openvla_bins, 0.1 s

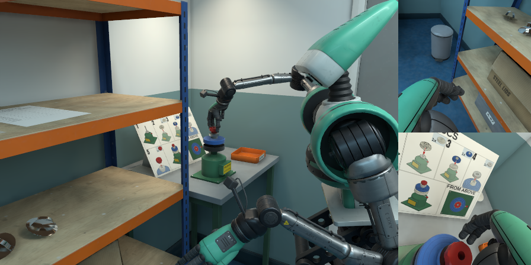R 70 -22 1505, 0 97 23, -33 -22 92, 52, tips 15 13 124, 24 80 126, 6 80 126, -10 40 66, -22 39 59. L -5 305 823, -41 55 73, 71 -32 63, 96, tips 15 12 123, 21 -106 124, 4 -106 125, -13 -107 122, -28 -104 102. Base. Camera 569, 0 -97 -24

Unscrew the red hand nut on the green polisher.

128 128 128 128 148 133 116 128 131 128 128 124 128 128 124 128 128 128 128 128 128 128 128 128 128 128 128 128 255 128 128 128 128 128 128 128 128 128 128 128 128 128 128 128 128 128 128
